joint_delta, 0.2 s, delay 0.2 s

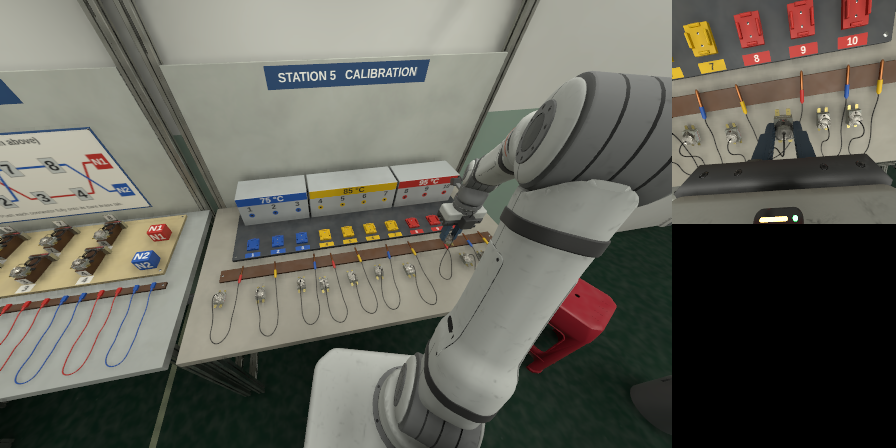R joints 20 18 114 0 48 -31, 492 -154 104, 0 0 -100, 20 -98 0, 25. Torso joints 405. Base. Head 5 46. Camera 3 157 637, 69 6 -72, 9 -100 0

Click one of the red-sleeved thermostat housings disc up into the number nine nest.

R474610309499582498490 B500500500
